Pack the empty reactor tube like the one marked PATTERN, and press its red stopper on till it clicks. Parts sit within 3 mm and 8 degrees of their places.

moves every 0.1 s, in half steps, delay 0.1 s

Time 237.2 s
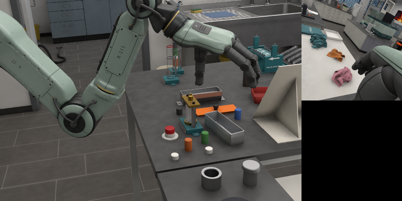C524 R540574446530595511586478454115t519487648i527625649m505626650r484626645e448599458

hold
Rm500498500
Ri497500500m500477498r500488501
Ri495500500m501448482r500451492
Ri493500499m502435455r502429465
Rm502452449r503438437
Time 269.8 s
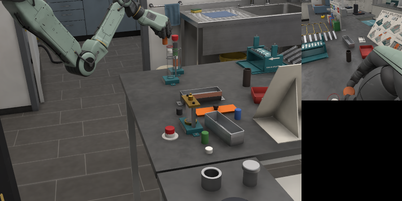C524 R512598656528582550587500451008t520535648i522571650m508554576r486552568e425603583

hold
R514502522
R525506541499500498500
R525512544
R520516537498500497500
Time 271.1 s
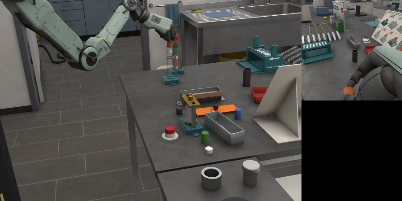C524 R518605666530582549587497452008t521535648i522571650m508554576r486552568e427599587

R501526502
R501526502
R498524501
R499518503t503541482
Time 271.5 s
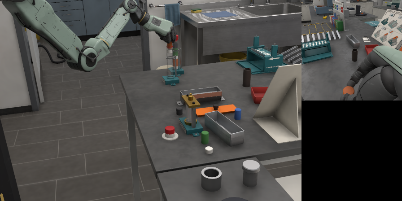C524 R518607666530582549587497452008t523535648i522571650m508554576r486552568e427600586

hold
hold
R501506502t502532488i506468485
R501502502t501511497i502488496
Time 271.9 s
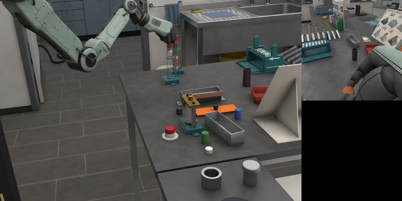C524 R518608666530582549587497452008t523535648i522571650m508554576r486552568e427600586

R500502500t500499500i500501500
R500502500
hold
R500498500t500500499i500500499
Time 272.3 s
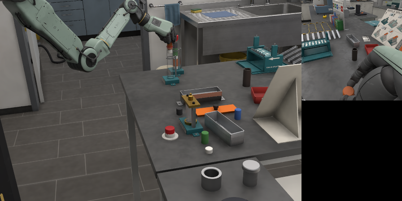C524 R518608666529582549588497452011t523533648i521574650m508554576r486552568e427600586

R500484500t500498500i500502500
R499468503t499495500i499508500m500499503r500498503
R493466507491500508500t497492500i498512499m500500505r500497507
R487476513477500516500t497491500i498512499m500497507r500497508
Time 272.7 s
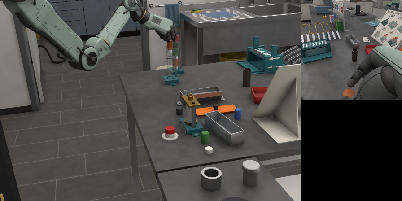C524 R518603666529583548587498452017t523530648i521578650m508553577r486551569e429597589

R487484517472500520500t498490500i499511500m500499509r500498508
R486492518472500522500t499490500i500510500m500500507
R486494518472500522500i500508500m500501506r500500503
R486496518470500521500t499497500r500500502
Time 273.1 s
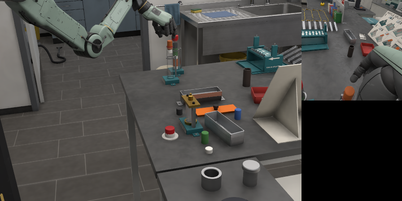C524 R514601668517593532588501452032t520520648i520591650m508552586r486548578e433588598

R483498518474500519500
R480500517479500515500
R487506510487498510500
R497512502
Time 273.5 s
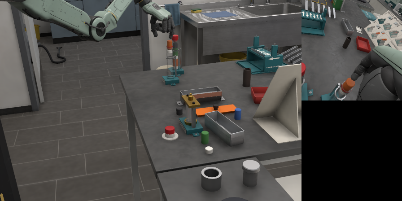C524 R510601672503599512587504451038t519516648i519596649m508552589r486548580e436574608

R501518497501500502500
R501524497
R499528498500500504500
R497536499500500507500i500500501
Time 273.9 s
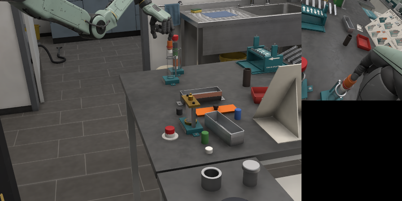C524 R510603672502599511587504452038t519516648i520595649m508552589r486548580e436574608

R498544501i499501501
R499554498
R497560499i499503501
R497560499i499504501
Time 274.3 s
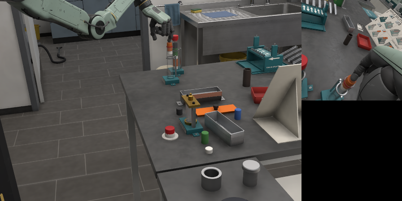C524 R509606672502599511587504452037t519516648i520593649m508552589r486548580e436574608

R497560499i498505501
R497558499
R499548498
R499536498i499505501
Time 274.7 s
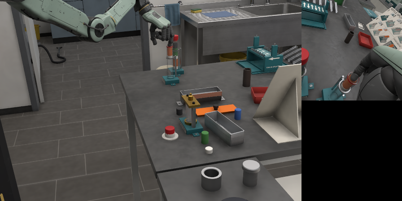C524 R509612672502599511588503452037t519516648i520594650m508552589r486548580e435576607

R499514498501500506500
R499494498499500503500i499505501
R502472499i499505501
R503454501i500501500
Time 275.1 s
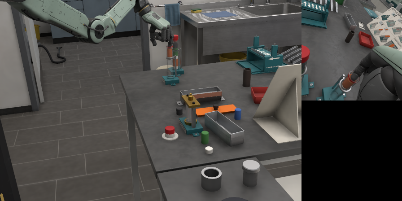C524 R509612672502599510588503452039t519516648i519598650m508552589r486548580e435577606

R500466500i500497499
R499488498
R500500500i500497499
hold
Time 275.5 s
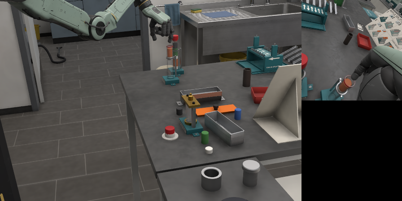C524 R509606671501599511588504452039t519516648i519597650m508552589r486548580e436575608

hold
hold
R499498498
hold
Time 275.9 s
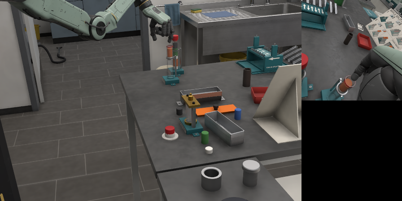C524 R509606672501599511587504452038t519516648i519595650m508552589r486548580e436575608

R498500501
hold
R500500500
hold
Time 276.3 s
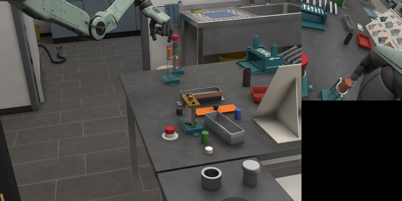C524 R509606672501599511587504452038t519516648i519595650m508552589r486548580e436575608

Ri506516500m499498491r500498493
Ri506513501
Ri507511501m499498492r500498493
Ri504505501m499498495r500499496
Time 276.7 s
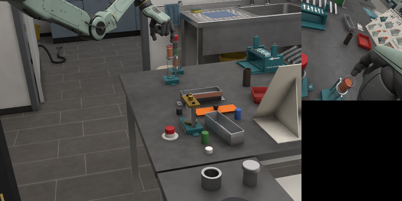C524 R509606672501599511587504452043t519516648i524608650m508550581r486546574e436574608

Ri502505500
Ri501506500
Ri500506500
Ri500505500
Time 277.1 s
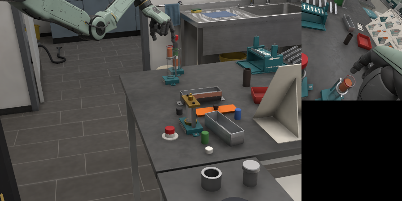C524 R509606672501599511587504452046t519516648i527616651m507549578r486546571e436574608

Ri500506499
Ri500507498
Ri500507498
hold
hold
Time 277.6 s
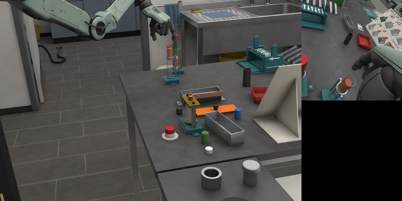C524 R509606672501599511587504452051t519516648i527625649m507549578r486546571e436575608

R491496494503490505500i500502500
R482492490505480508500
R482490486505474511500i500502499
R486490485506472513500i500502499
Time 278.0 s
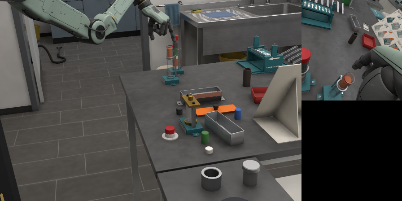C524 R506604671496599513592509461052t519516648i527627648m507549578r486546571e435578605

R488492484507472515500
R489494486507474515500i501500500
R492496486506474513500
R492500486506474513500
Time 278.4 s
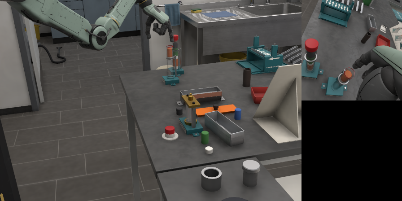C524 R503603667482597515596520482053t519516648i528628648m507549578r486546571e437582600

R495512489505480511500
R496524493503488508500
R499532498
R498534501499498503500
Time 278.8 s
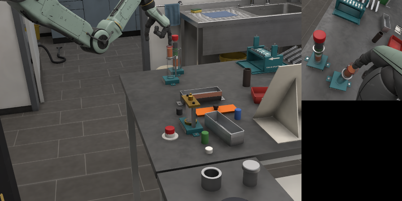C524 R501606665474595515596527495052t519516648i528628648m507549578r486546571e439585596

R497534499497500507500
R497532499496500512500i499499501
R497548499492500514500i499494502
R501564502491500515500i498492503
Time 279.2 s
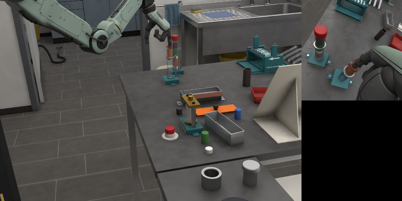C524 R501610665472595513596529495053t519516648i529629648m507549578r486546571e440585596

R502574503490500518500
R499574503489500521500i497492502
R497572502491500520500i498495501
R496572500493502519500i498498500
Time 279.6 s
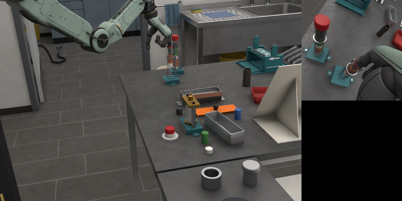C524 R502618666469595509595531494052t519516648i527627649m507549578r486546571e440584596

R493576497i499496501
R498582497i501492503
R500582496495500519500i501492503
R497578495i502492503
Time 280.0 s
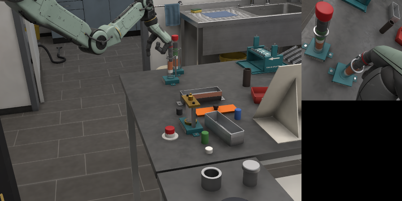C524 R502628666469595508595531493052t519516648i527626649m507549578r486546571e439586595

R493564497495500519500i502496501m500500499
R490552499495500522500i501501499m501500499
R490544499i500505498
R489544497496500519500i499508497
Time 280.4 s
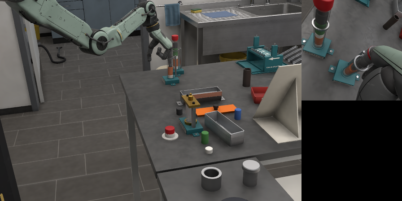C524 R503632666467594508594533493051t519516648i528625649m507549577r486546571e439586595

Ri498508497m500500501
Ri497508496
Ri497507496m499500501
R495544496494500520500i499504498
